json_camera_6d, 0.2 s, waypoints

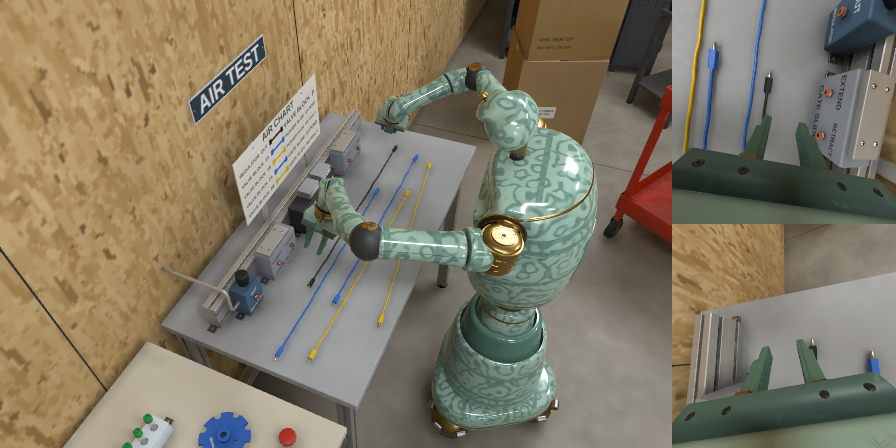R 201 -362 2083, -1 13 99, 95 30 -3, 35. L -69 71 1684, -29 79 55, -86 -46 21, 35. Base. Camera 1358, -6 -69 -72
{"right": {"position": [0.201, -0.362, 2.083], "rotation": [0.302, -0.944, 0.130, 0.953, 0.300, -0.033], "gripper": 0.035}, "left": {"position": [-0.069, 0.071, 1.684], "rotation": [-0.413, 0.415, -0.810, -0.865, -0.458, 0.207], "gripper": 0.035}, "base": [0.000, 0.000, 0.000]}

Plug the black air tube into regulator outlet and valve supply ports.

{"right": {"position": [0.206, -0.337, 2.075], "rotation": [0.327, -0.937, 0.122, 0.924, 0.290, -0.248], "gripper": 0.035}, "left": {"position": [-0.065, 0.095, 1.678], "rotation": [-0.387, 0.275, -0.880, -0.898, -0.328, 0.292], "gripper": 0.035}, "base": [0.000, 0.000, 0.000]}
